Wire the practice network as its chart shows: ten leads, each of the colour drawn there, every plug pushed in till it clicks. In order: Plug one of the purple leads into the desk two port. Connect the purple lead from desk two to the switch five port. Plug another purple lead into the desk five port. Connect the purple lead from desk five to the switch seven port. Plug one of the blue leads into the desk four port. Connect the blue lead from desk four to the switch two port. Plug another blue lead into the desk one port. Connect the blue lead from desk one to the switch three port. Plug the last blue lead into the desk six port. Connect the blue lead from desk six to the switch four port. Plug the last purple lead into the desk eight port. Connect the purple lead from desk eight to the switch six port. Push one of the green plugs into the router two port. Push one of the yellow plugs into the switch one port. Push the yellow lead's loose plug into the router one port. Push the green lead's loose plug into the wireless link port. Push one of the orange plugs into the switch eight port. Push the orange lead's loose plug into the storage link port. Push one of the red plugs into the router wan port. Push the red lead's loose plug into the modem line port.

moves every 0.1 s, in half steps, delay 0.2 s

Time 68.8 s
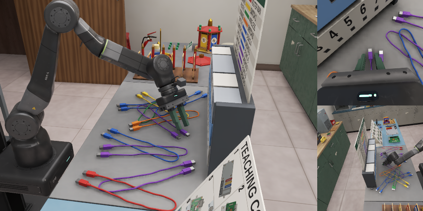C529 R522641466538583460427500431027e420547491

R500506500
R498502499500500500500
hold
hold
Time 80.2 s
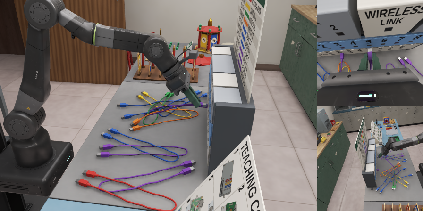C529 R533614461561579491486500401013e410542483

hold
hold
hold
hold
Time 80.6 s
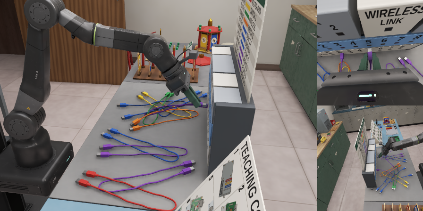C529 R533614461561579491486500401013e410542483

hold
R502498501
R506500500499498502500
R509500498
R511498499501500502500
R509498498
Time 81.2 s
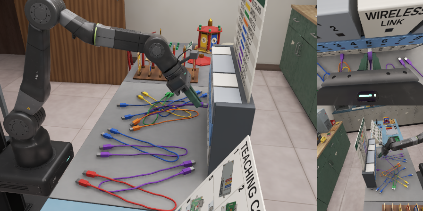C529 R534614461560579492486500401013e411542483

R509498498
R509498498
R511498499
R513498499
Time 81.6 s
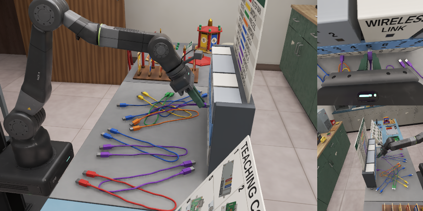C529 R537614460559580492486500401013e414544483

R513500499
R513500497499500498500
R513500497
R513500497
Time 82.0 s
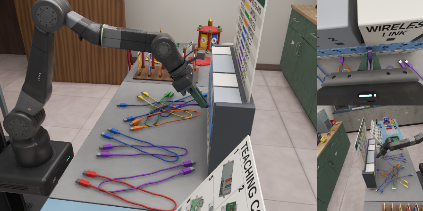C529 R538614460559581492486500401013e416544483

R515500498
R518502496
R515502498
R511500499
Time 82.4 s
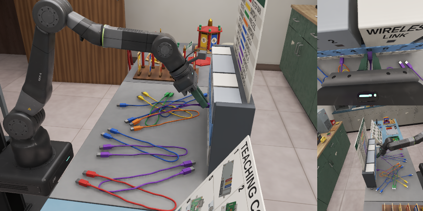C529 R539614460559581492486500401013e417545483

R506500500
R500500500
R498500499
R496500501
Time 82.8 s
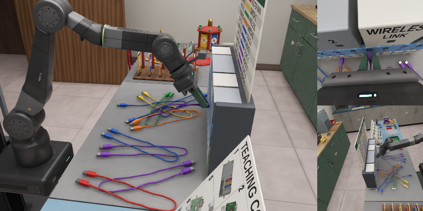C529 R539614460559580492486500401013e416545483

hold
hold
R498498499500500500514
hold
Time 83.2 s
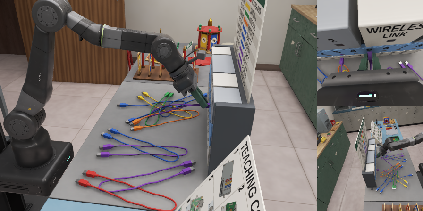C529 R539614460560580491486500401013e416544483

hold
hold
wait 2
R491490502
R482478504
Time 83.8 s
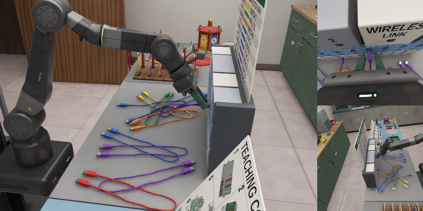C529 R539614460560580491486500401027e416544483

R463466501500504500500
R439460494500514500500
R425466487500532500500
R424484482500552500500
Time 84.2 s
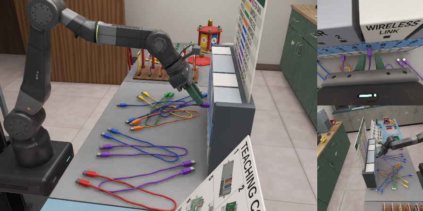C529 R533609460560580490484500401027e411542483

R431500480500564500500
R439506480500568500500
R445508479500568500500
R447510480500568500500
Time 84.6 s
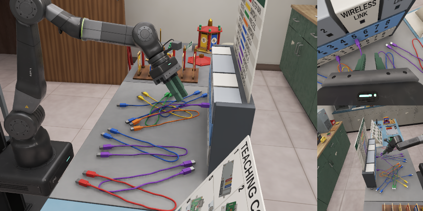C529 R518606456552580468448500415027e400539485

R449512481500568500500
R449512481500570500500
R449512481498570499500
R447512480498568499500
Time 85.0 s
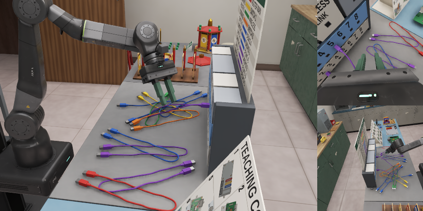C529 R507608452530580447413500450027e400539486

R447512480500568500500
R447514480500568500500
R449514481500568500500
R447512480500568500500
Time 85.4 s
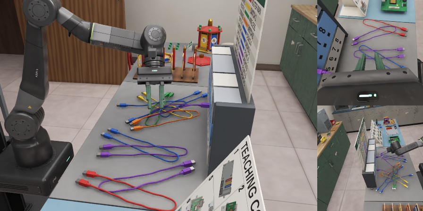C529 R495612447497579439400500505027e409541487

R448512478502568501500
R447512480502568501500
R447512480502568501500
R447512480502568499500
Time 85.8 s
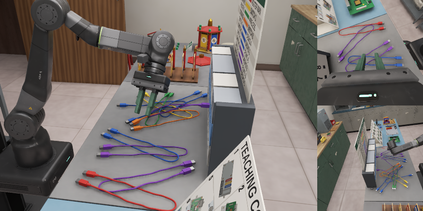C529 R485614444471580447412500548027e414543486

R449512481503568497500
R447514480501568496500
R445522479501568498500
R443532479501568498500
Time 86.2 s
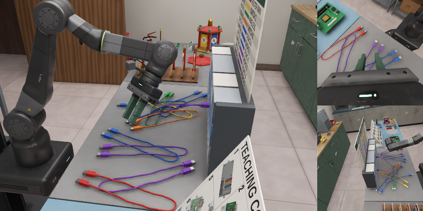C529 R475617440451581468446500584027e418545481

R443548479499558502500
R445566479500544506500
R460570485500526508500
R479556492498510506500
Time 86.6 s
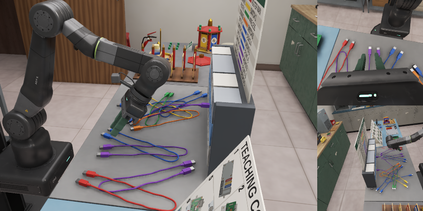C529 R463626435441581493489500599027e418546474

R492534500499502504500
R498514501
hold
hold
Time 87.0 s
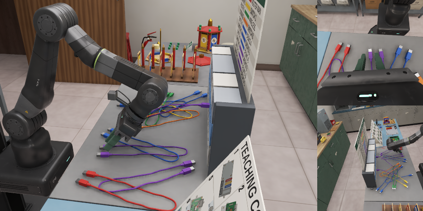C529 R459637433437578498497500600027e422548470

R494510500
R488522499
R486530498501498498500
R487534501
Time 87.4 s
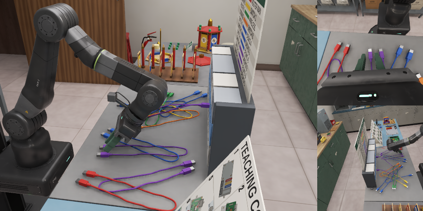C529 R458638433438578498497500600027e422548470

R491528502
R496518501500500500473
hold
hold
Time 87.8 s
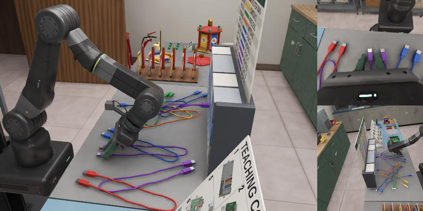C529 R457645433438578498496500600027e423549470

hold
hold
hold
R499498502
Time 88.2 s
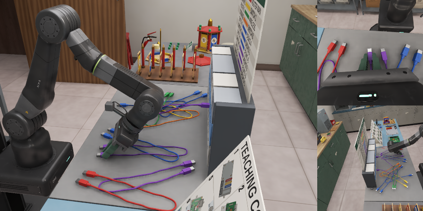C529 R457645433438578498496500600013e424549469

R504484501
R510464503
R517436505
R527416509500496500500
R533412515500478500500
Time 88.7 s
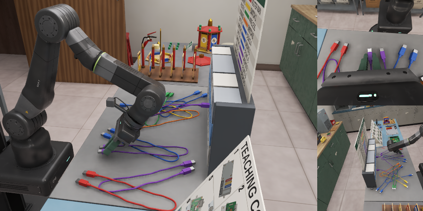C529 R458640433438578498496500600013e423549470

R538422520500458500500
R535442524498442499500
R530460520498436499500
R526472519500432500500
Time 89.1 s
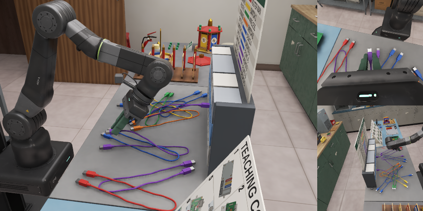C529 R467622437441579481469500595013e419546476

R526478519500432500500
R528484520500432500500
R528488520500432500500
R527490522500434500500
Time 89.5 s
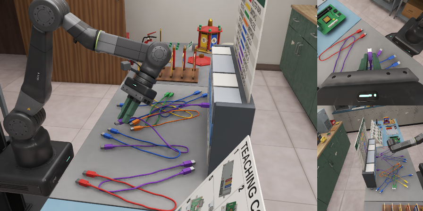C529 R472617441455579458432500573013e414544482

R527490522501434498500
R527490522501432498500
R527488522500432500500
R527486522500432500500
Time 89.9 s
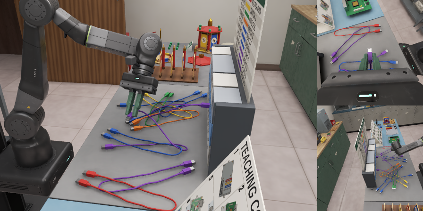C529 R479615445481579441405500531013e405540486

R527486522502432499500
R527482522502432499500
R529480522500432500500
R529480522500432500500
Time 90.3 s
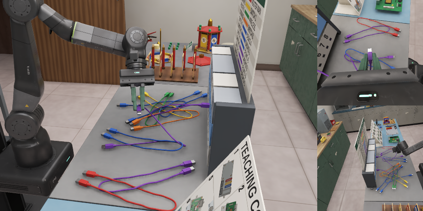C529 R486612451515579440403500475013e390537486

R527480522500432500500
R527478522501432498500
R529478522500432500500
R529478522500432500500
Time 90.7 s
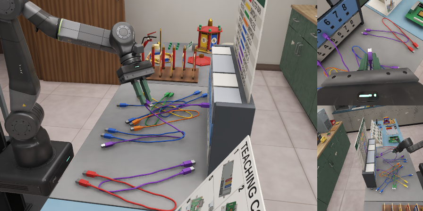C529 R492608456542579455427500431013e380535484

R531476523500434500500
R533474525500438500500
R536472528500444500500
R535476526500462500500
